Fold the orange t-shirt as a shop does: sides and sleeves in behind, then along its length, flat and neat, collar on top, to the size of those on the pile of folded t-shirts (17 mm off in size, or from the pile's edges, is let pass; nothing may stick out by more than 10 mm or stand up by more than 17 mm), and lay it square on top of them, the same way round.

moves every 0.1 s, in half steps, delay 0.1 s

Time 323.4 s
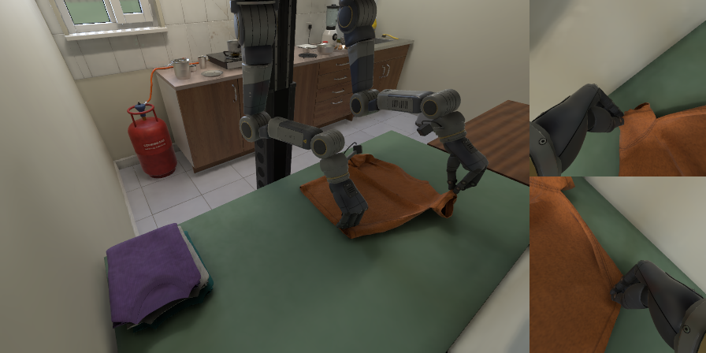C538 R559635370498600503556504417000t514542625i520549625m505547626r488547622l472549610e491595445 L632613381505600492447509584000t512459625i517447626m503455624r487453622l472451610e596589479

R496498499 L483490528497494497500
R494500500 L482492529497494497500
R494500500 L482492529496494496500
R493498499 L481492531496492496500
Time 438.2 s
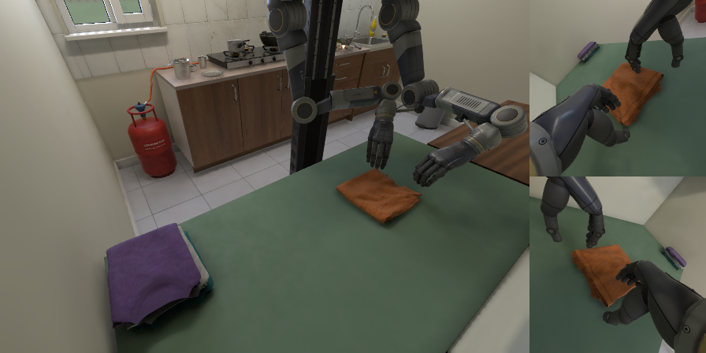C538 R602623430501599484460486409069t515504625i521588625m504590625r488590622l473591609e535590467 L627622401487599504598512517050t515486624i521421625m504421626r487420622l472418609e641580473

R496516496497510497500t500504500i500495500m500495500l500494500 L484518491501504501500i500499500
R497512497499508499500t500504500i500495500m500495500r500495500l500496500 L485516492501504501500
R497508497500506497500t500504500m500495500r499495500 L488512495501502501500
R497506497500504497500t500504500m500496500 L491508498
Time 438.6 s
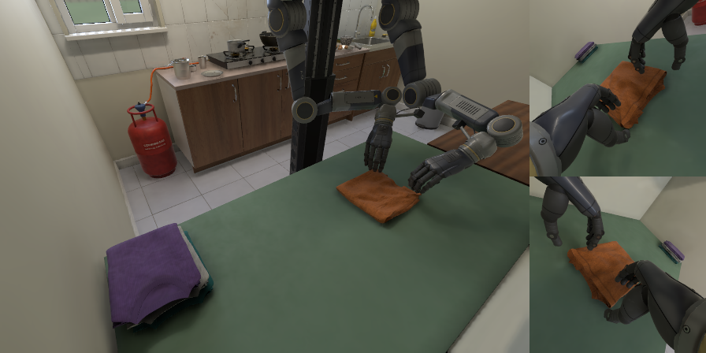C538 R602627428502599483454486412058t515509625i521581625m504584625r488584622l473584609e536590467 L624626399486599506598513515051t515486624i521420625m504420626r487419622l472418609e641578470

Rt500500499m500499500r500498500 L496502499
Rt500506500i500496500m500499500
Rt500502500i501500500
Rt500506500i500498500m500498500
